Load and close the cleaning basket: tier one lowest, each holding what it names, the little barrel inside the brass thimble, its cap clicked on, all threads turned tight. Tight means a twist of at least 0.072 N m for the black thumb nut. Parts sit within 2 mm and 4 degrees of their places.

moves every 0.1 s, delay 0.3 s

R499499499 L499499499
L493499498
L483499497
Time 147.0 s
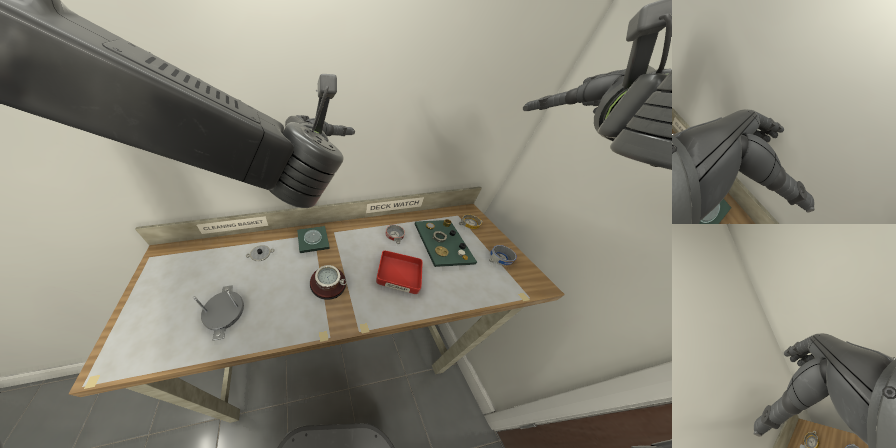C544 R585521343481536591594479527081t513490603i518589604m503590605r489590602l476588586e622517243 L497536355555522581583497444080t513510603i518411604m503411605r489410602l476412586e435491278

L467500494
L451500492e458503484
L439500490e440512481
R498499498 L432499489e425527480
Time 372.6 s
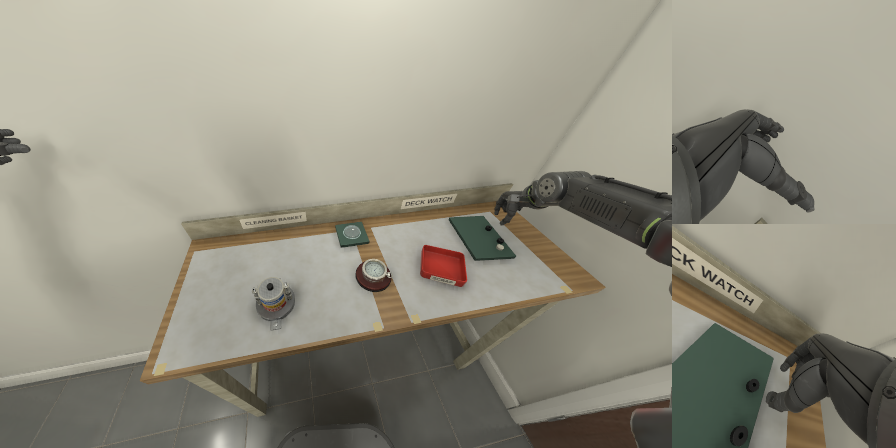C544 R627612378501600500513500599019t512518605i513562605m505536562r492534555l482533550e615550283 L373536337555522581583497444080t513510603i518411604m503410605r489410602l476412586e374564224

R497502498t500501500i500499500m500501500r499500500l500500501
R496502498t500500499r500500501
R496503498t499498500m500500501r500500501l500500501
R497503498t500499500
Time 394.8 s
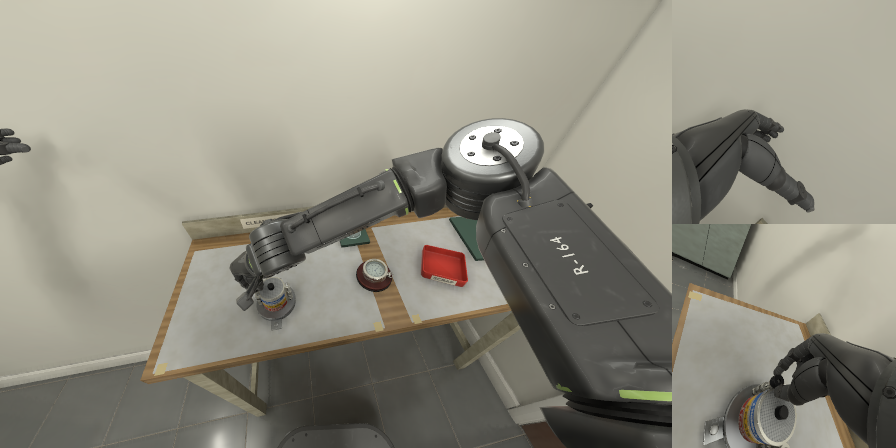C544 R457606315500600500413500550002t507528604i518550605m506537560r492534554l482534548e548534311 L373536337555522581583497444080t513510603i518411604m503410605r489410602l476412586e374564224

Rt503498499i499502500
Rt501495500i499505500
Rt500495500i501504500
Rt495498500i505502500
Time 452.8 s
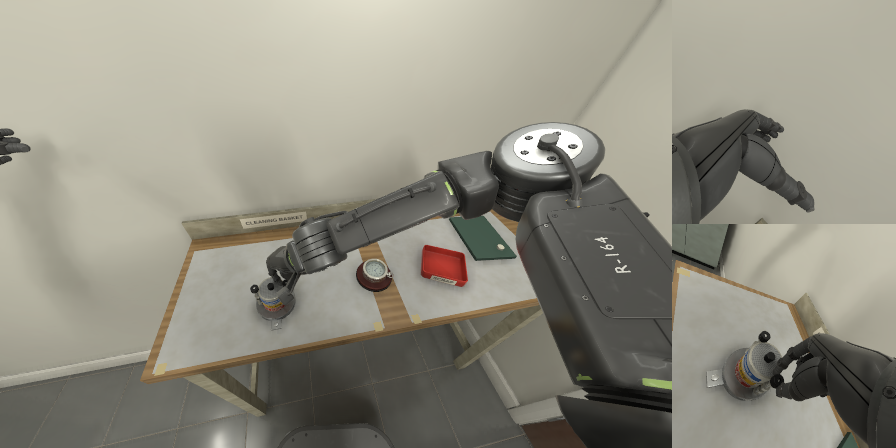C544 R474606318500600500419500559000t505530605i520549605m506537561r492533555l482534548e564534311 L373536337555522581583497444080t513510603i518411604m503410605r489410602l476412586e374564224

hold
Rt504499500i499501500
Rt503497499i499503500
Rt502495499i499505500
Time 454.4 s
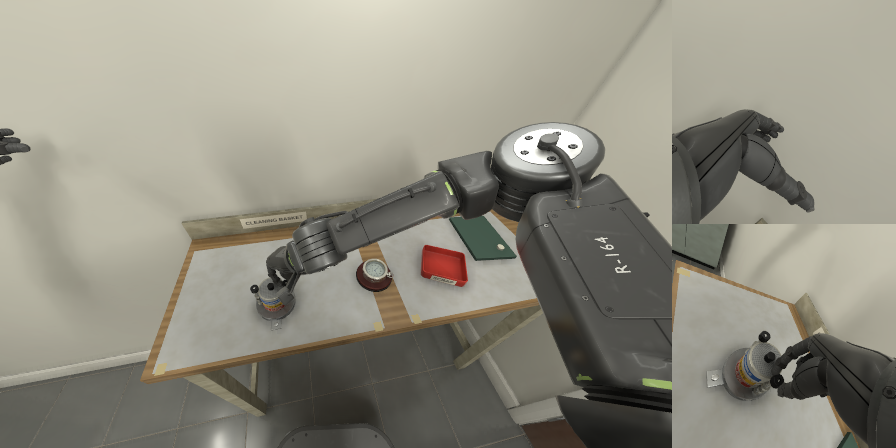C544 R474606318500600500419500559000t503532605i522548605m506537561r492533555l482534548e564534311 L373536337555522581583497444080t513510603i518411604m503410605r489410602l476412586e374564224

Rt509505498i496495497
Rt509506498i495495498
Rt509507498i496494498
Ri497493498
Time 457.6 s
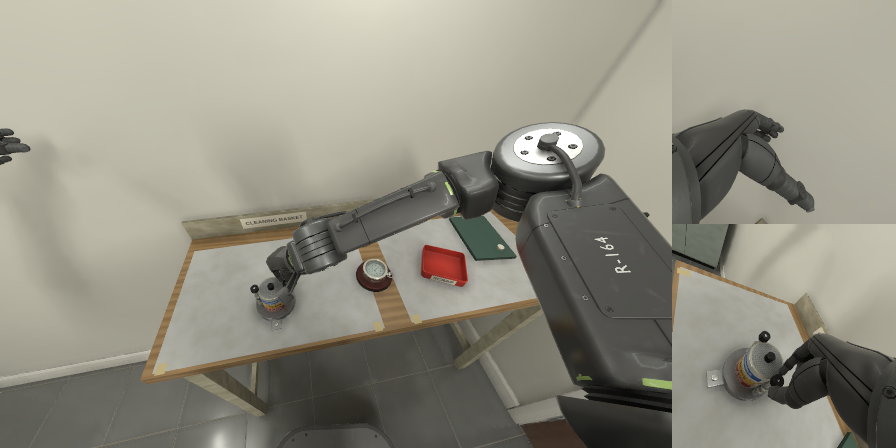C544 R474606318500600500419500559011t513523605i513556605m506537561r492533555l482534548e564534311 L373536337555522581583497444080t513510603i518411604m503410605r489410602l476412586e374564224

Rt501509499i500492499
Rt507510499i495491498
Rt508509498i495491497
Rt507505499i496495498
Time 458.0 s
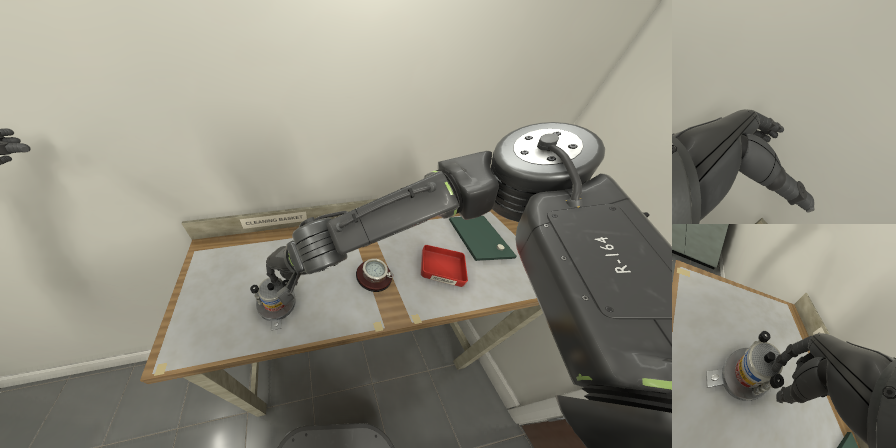C544 R474606318500600500419500559005t500527605i525552605m506537561r492533555l482534548e564534311 L373536337555522581583497444080t513510603i518411604m503410605r489410602l476412586e374564224

Rt507504499
Rt508505499i496495498
Rt508505499i496495498
Rt509506498i495495497
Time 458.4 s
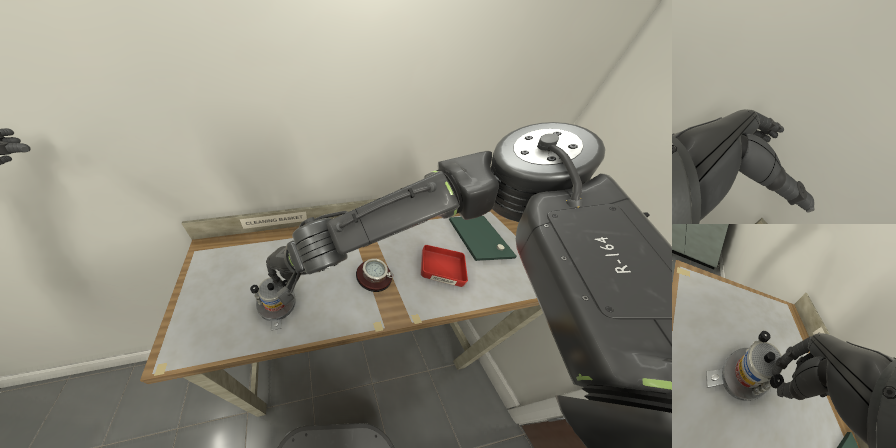C544 R474607318500600500419500559000t503532605i522548605m506537561r492533555l482534548e564534311 L373536337555522581583497444080t513510603i518411604m503410605r489410602l476412586e374564224

Rt509507498i495494498
Rt509507497
hold
Rt506509497
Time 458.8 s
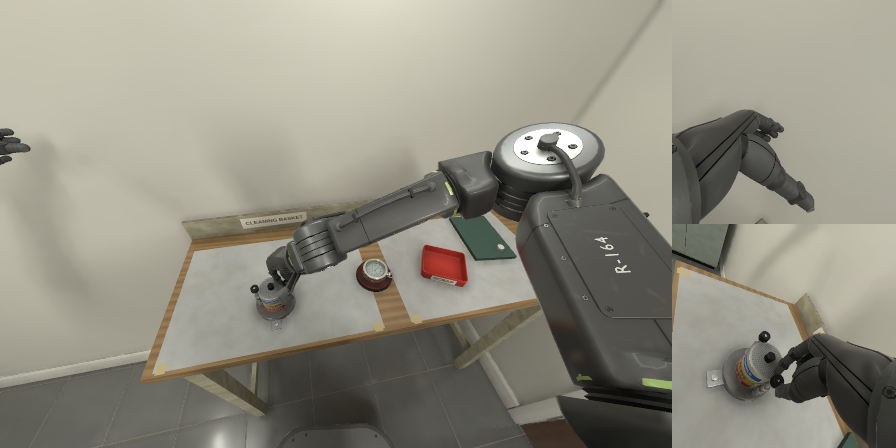C544 R474607318500600500419500559002t506529605i518551605m506537561r492533555l482534548e564534311 L373536337555522581583497444080t513510603i518411604m503410605r489410602l476412586e374564224

Rt502498500i498503500
Rt502495500i498505500
Rt500495500i499505500
Rt495497500i504503500
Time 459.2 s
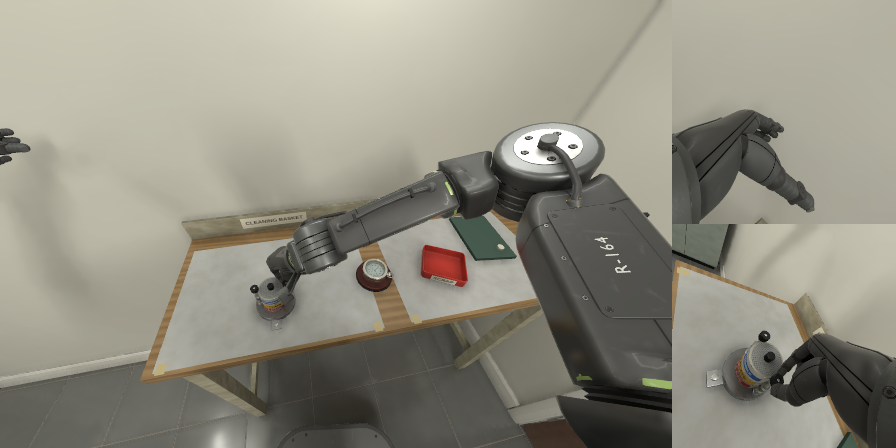C544 R474607318500600500419500559004t512528605i514552605m506537561r492533555l482534548e564534311 L373536337555522581583497444080t513510603i518411604m503410605r489410602l476412586e374564224

Rt490502500i510499500
R501500499t487505500i512495500
Rt491507500i509494499
Rt498508500i502493499
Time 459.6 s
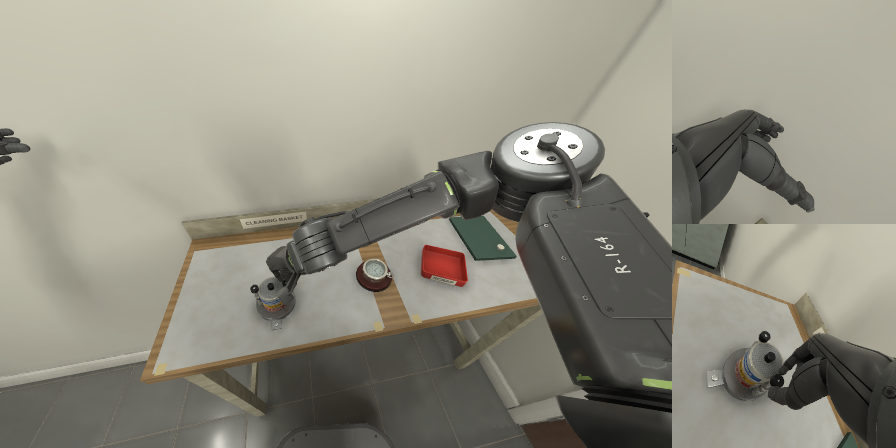C544 R474606318500600500419500559011t512523605i513557605m506537561r492533555l482534548e564534311 L373536337555522581583497444080t513510603i518411604m503410605r489410602l476412586e374564224

Rt505510499i497491498
Rt508510499i495490498
Rt508505499i496494498
hold
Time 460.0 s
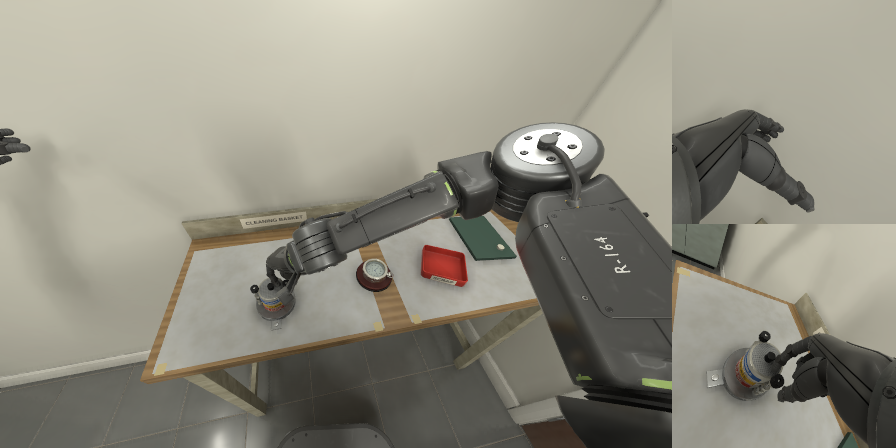C544 R474607318500600500419500559003t500529605i525551605m506537561r492533555l482534548e564535311 L373536337555522581583497444080t513510603i518411604m503410605r489410602l476412586e374564224

Rt507504499i496496498
Rt508505499i496496498
Rt509505498i496495498
Rt509506498i495495498
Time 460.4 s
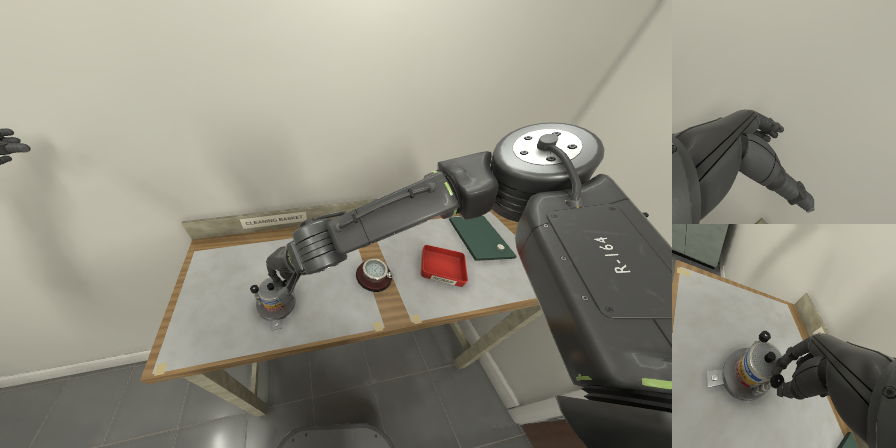C544 R474607318500600500419500559000t504532605i522548605m506537561r492533555l482534548e564535311 L373536337555522581583497444080t513510603i518411604m503410605r489410602l476412586e374564224

Rt509507498
Rt508508498
Rt507509497
Rt504499500i498502500
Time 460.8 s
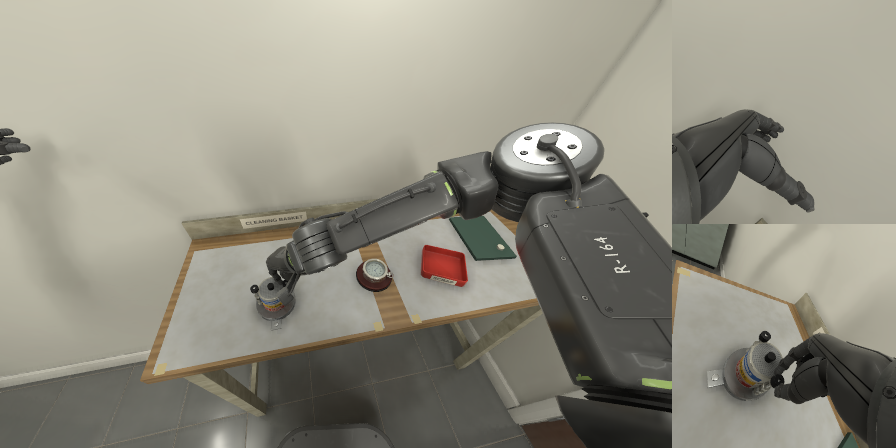C544 R474607318500600500419500559002t507529605i518551605m506537561r492533555l482534548e564535311 L373536337555522581583497444080t513510603i518411604m503410605r489410602l476412586e374564224

Rt503496500i498505500
Rt502496500i498505500
Rt497497500i502503500
Rt492500500i508500500
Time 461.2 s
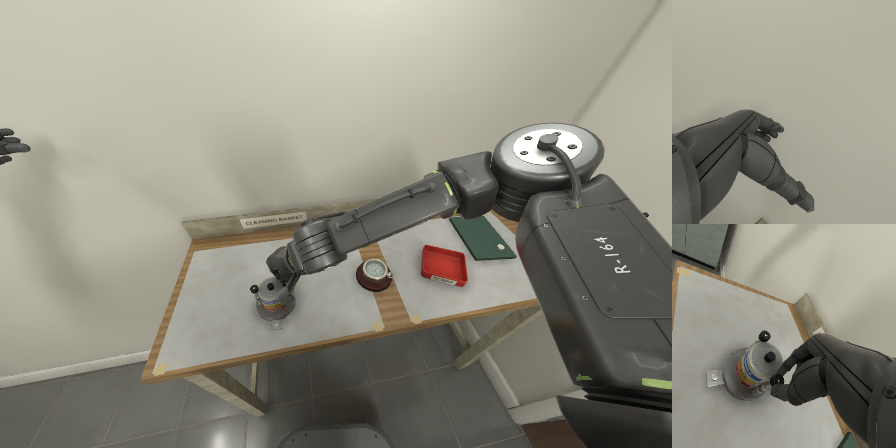C544 R474607318500600500419500559005t511527605i514553605m506537561r492533555l482534548e564535310 L373536337555522581583497444080t513510603i518411604m503410605r489410602l476412586e374564224

Rt488504500i512496500
Rt489506500i511494500
Rt495507499i505493499
Rt502509499i498492498
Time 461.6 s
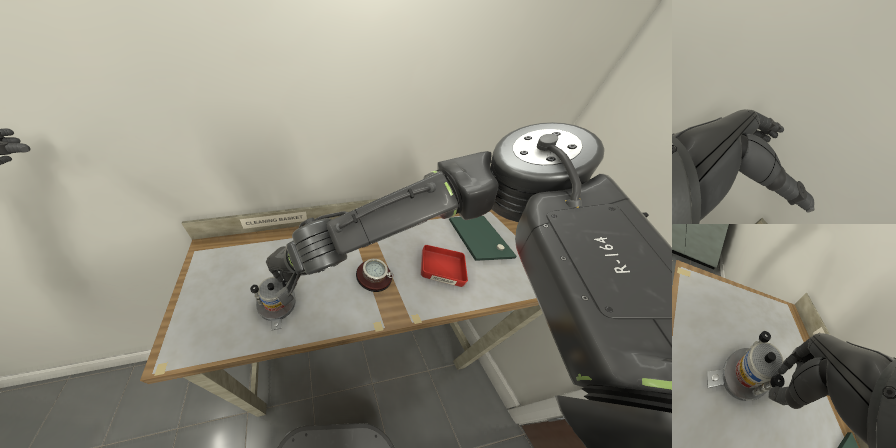C544 R474607318500600500419500559011t510523605i515557605m506537561r492533555l482534548e564535311 L373536337555522581583497444080t513510603i518411604m503410605r489410602l476412586e374564224

Rt507510499i494491498
Rt509506500
hold
Rt508504499i497495498
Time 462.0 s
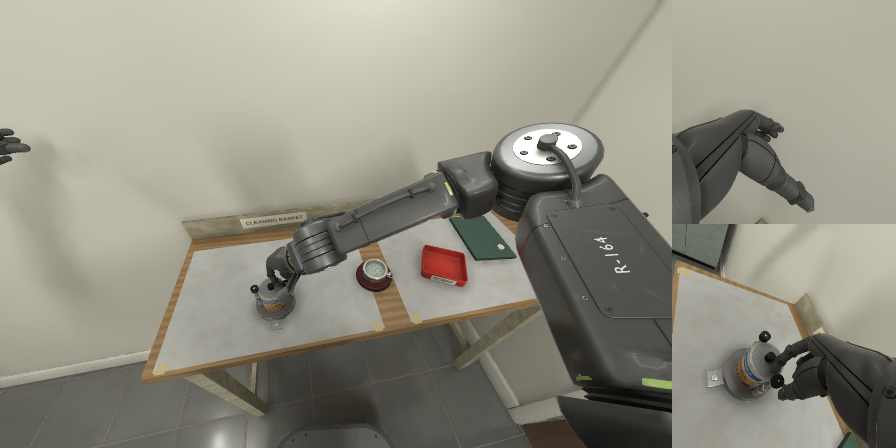C544 R474607318500600500419500559000t501531605i525549605m506537561r492533555l482534548e564535311 L373536337555522581583497444080t513510603i518411604m503410605r489410602l476412586e374564224

Ri497495498
Rt508505498i496495498
Rt508506497i495495497
Rt509507497
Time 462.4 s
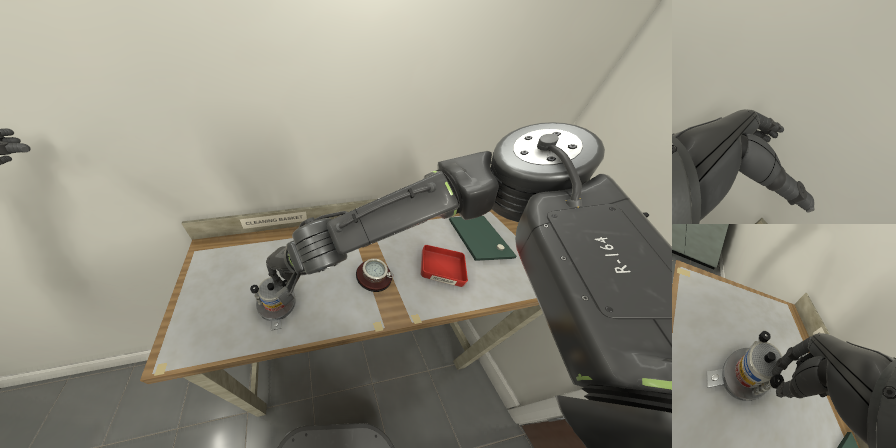C544 R474607318500600500419500559000t504531605i521549605m506537561r492533555l482534548e564535311 L373536337555522581583497444080t513510603i518411604m503410605r489410602l476412586e374564224

Ri496494497
Rt507509498i498493498
Rt504500500i498501500
Rt503497500i499504500
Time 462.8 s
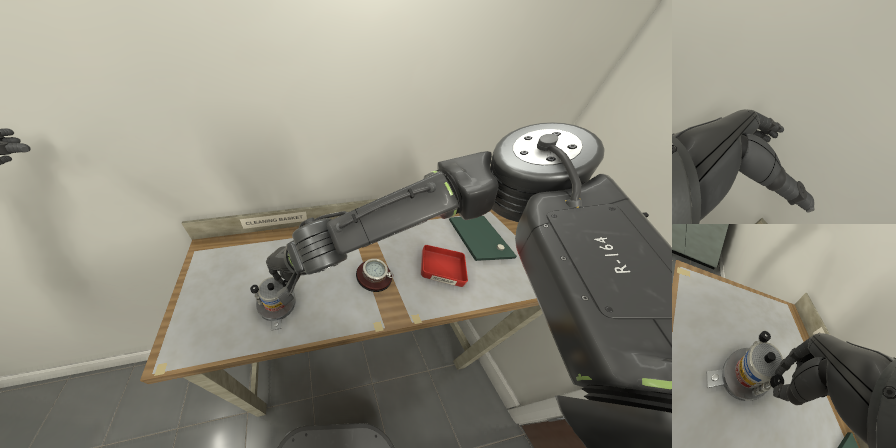C544 R474607318500600500419500559003t508528605i516551605m506537561r492533555l482534548e564535311 L373536337555522581583497444080t513510603i518411604m503410605r489410602l476412586e374564224

Rt502495500i499505500
Rt499496500i501504500
Rt493498500i505502500
Rt488503500i510498500
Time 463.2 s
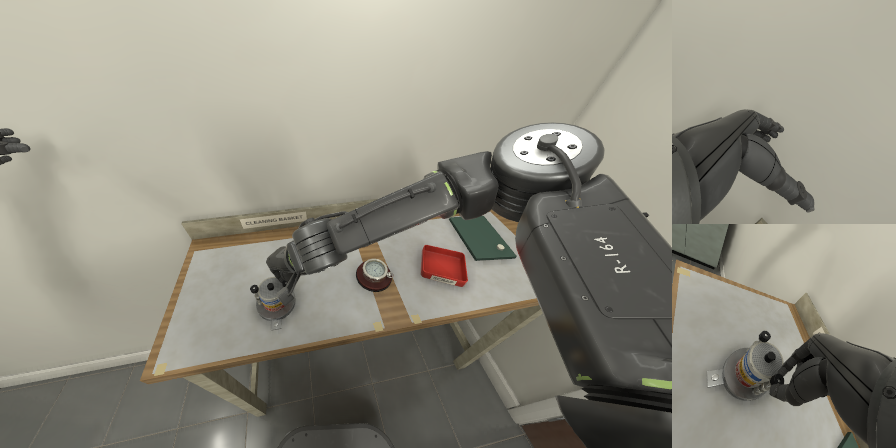C544 R474607318500600500419500559006t513526605i513553605m506537561r492533555l482534548e564535311 L373536337555522581583497444080t513510603i518411604m503410605r489410602l476412586e374564224

Rt487506500i511495500
Rt492507500i507493500
Rt500508499i501492499
Rt506510499i496491498
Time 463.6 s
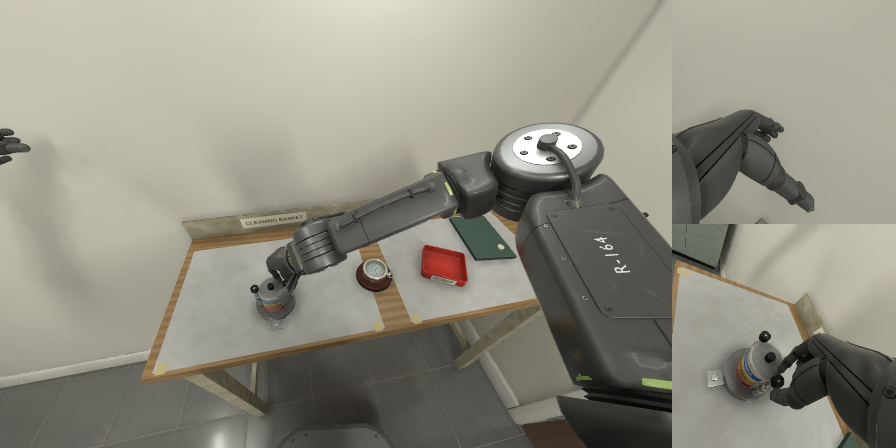C544 R474607318500600500419500559011t508523605i518557605m506537561r492533555l482534548e564535311 L373536337555522581583497444080t513510603i518411604m503410605r489410602l476412586e374564224

Rt508510499i495491498
Rt508505500i496494499
Rt508504499i497495498
Ri497495498
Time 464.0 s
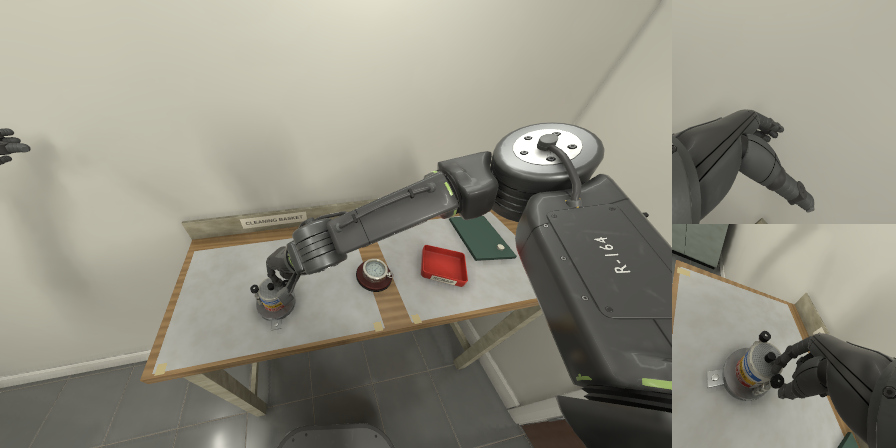C544 R474607318500600500419500559000t502532605i523548605m506537561r492533555l482534548e564535311 L373536337555522581583497444080t513510603i518411604m503410605r489410602l476412586e374564224

Rt508505498i496495497
Rt509506498i496495497
Rt509506498i495494498
Rt509507498
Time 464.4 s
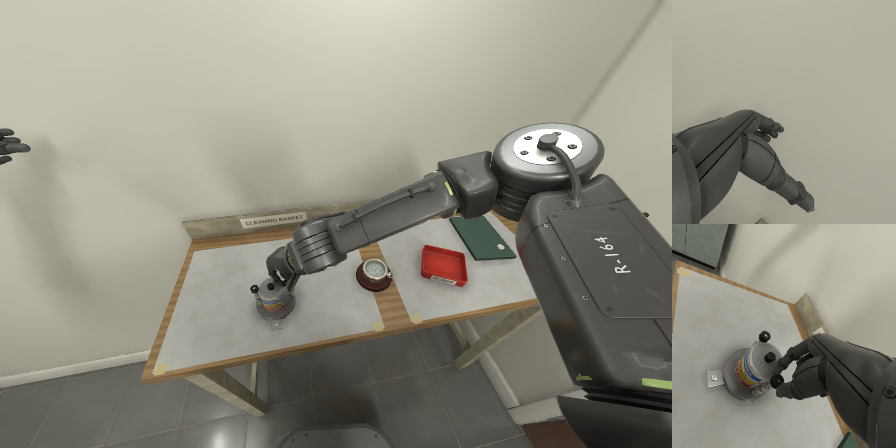C544 R474607318500600500419500559000t504531605i521549605m506537561r492533555l482534548e564535311 L373536337555522581583497444080t513510603i518411604m503410605r489410602l476412586e374564224

Rt508508498i497493498
Rt506509497
Rt503498500i499502500
Rt502495500i499505500
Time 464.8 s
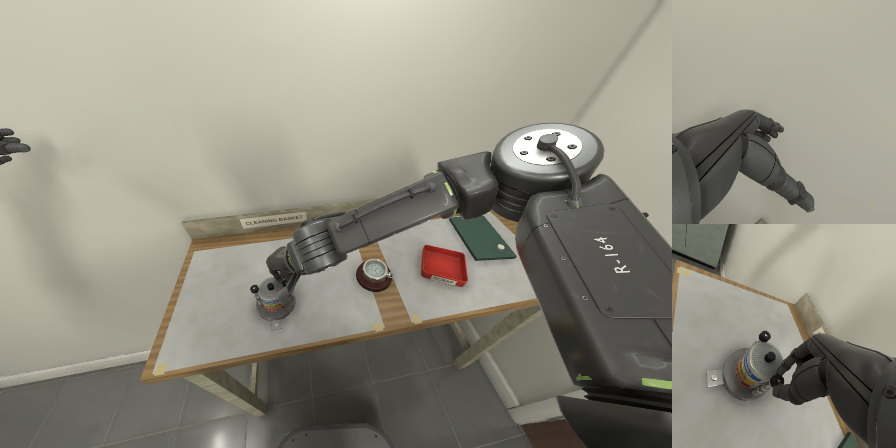C544 R474607318500600500419500559004t509528605i515552605m506537561r492533555l482534548e564535311 L373536337555522581583497444080t513510603i518411604m503410605r489410602l476412586e374564224

Rt501495500
Rt496497500i503503500
Rt490501500i509500500
Rt487505500i512496500
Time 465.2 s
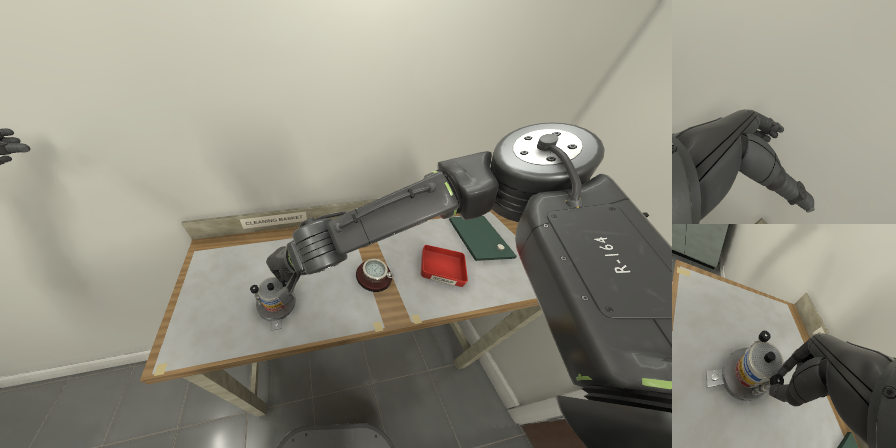C544 R474607318500600500419500559007t513526605i513554605m506537561r492533555l482534548e564535311 L373536337555522581583497444080t513510603i518411604m503410605r489410602l476412586e374564224

Rt490507499i509494499
Rt497508499i504493499
Rt504509499i498492498
Rt507509499i495491498
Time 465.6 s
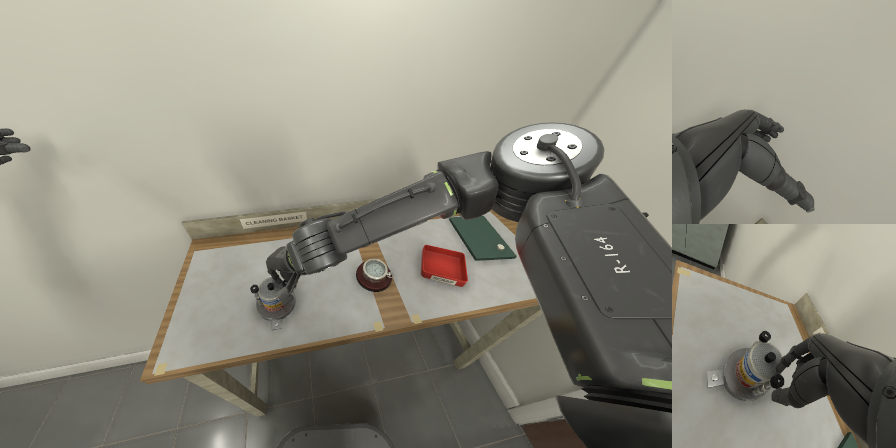C544 R474607318500600500419500559009t505524605i520556606m506537561r492533555l482534548e564535311 L373536337555522581583497444080t513510603i518411604m503410605r489410602l476412586e374564224

Rt508506500
Ri496495499
Rt508505499
Ri496495498
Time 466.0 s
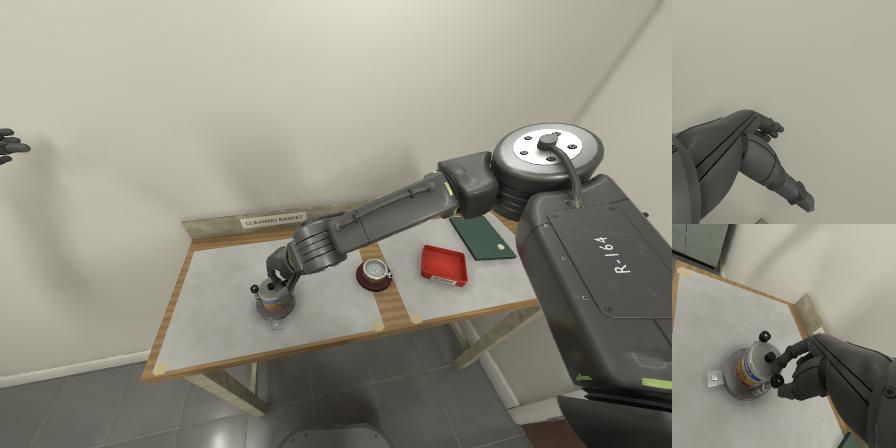C544 R474607318500600500419500559000t503532605i523548604m506537561r492533555l482534548e564535311 L373536337555522581583497444080t513510603i518411604m503410605r489410602l476412586e374564224

Rt509505498i496495497
Ri496495497
Rt509507497i496494497
Rt509508497i497493498
